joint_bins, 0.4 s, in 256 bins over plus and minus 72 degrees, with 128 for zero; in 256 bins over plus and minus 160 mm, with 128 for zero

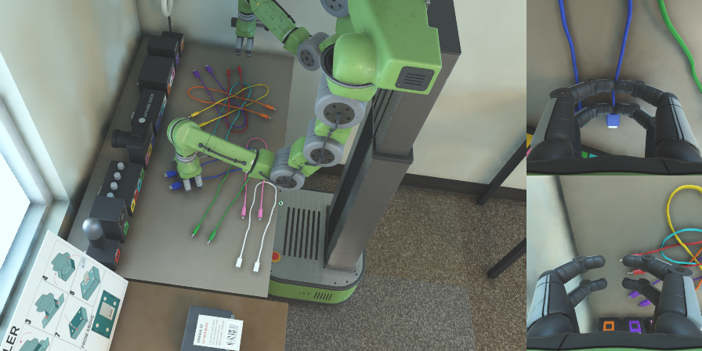R joints 36 -29 69 68 128 137 2, 369 -406 72, 0 0 -100, 0 100 0, 21, tips 18 -18 131, 18 18 131, -18 18 131, -18 -18 131. L joints -5 3 11 94 128 137 76, 465 159 1, 0 0 -100, -53 85 0, 0, tips 18 6 130, 18 -7 130, -18 -8 129, -18 6 129. Torso joints 693. Base. Camera 230 1005 1337, 0 -57 -82, -99 -12 8

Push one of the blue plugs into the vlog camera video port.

128 128 128 128 128 128 128 42 128 128 128 128 128 128 128 128 128 128 128 128 119 132 140 121 112 148 101 0 128 134 135 128 120 139 128 120 139 128 136 139 128 128 128 128
